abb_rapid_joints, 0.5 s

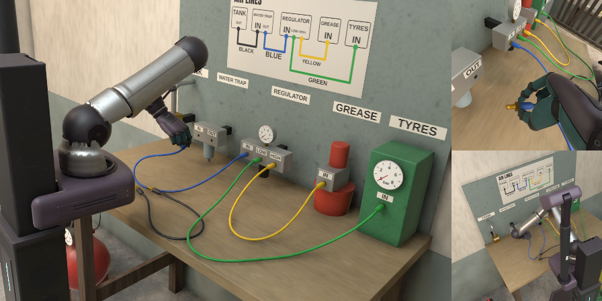R joints -2 63 61 97 92 -95 -2, 504 219 117, 34 6 -94, 16 -99 0, 2, tips 16 34 123, 26 56 125, 7 45 63, -10 43 56, -22 42 51. Torso joints 704. Base. Camera -359 -1001 684, 61 70 -36, 77 -64 6
MoveAbsJ [-2.2,63.1,60.6,97.1,92.0,-94.5,-1.8], vmax, fine, tool0;
g_MoveTo 1.8;
Set_thumb [16.1,33.6,123.2];
Set_index [26.1,56.1,125.1];
Set_middle [6.7,44.7,62.7];
Set_ring [-10.0,43.2,55.7];
Set_little [-21.8,41.7,51.1];
Set_torso [704.5];
Set_base [0.0,0.0,0.0];

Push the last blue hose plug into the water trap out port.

MoveAbsJ [-1.7,65.4,57.9,86.6,90.2,-92.6,-10.2], vmax, fine, tool0;
g_MoveTo 0.0;
Set_thumb [19.9,40.9,121.9];
Set_index [17.0,49.4,122.3];
Set_middle [6.6,44.7,62.6];
Set_ring [-10.2,43.5,55.5];
Set_little [-21.1,40.9,51.9];
Set_base [0.0,0.1,0.0];
